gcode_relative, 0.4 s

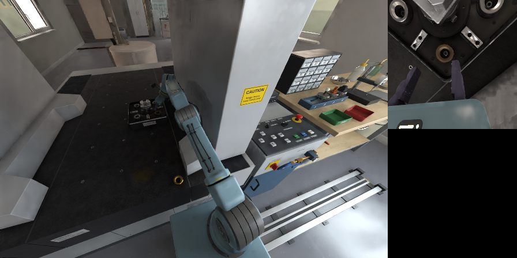R 828 129 131, 28 39 -88, 80 -59 -1, 61. Base. Camera 18 158 636, 68 -23 -70, -32 -95 0

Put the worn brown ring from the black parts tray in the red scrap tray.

G91 G1 X7.9 Y-1.7 Z-6.3 A0.5 B-0.4 C-3.7 S61.0
